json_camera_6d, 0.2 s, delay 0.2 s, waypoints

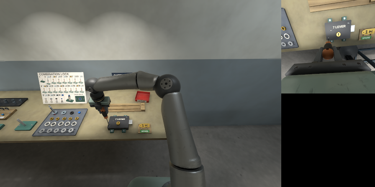R -240 118 685, -1 72 69, 100 1 0, 31. Camera 749, 0 -76 -65
{"arm": {"position": [-0.240, 0.118, 0.685], "rotation": [0.002, -0.693, 0.721, 1.000, 0.008, 0.004], "gripper": 0.031}}

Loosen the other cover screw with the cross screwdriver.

{"arm": {"position": [-0.236, 0.123, 0.691], "rotation": [-0.813, -0.409, 0.415, 0.581, -0.525, 0.622], "gripper": 0.023}}
